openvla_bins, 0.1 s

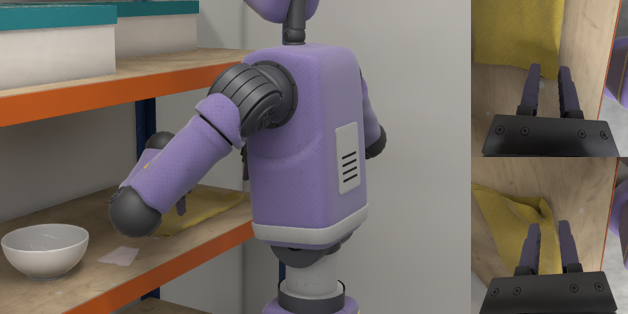R 39 48 1737, -18 84 52, 79 44 -43, 20. L -120 98 1504, 6 64 77, 79 44 -42, 20. Camera 1289, 0 -98 -22

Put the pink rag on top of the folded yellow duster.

131 128 120 122 116 126 76 123 130 121 122 122 122 74
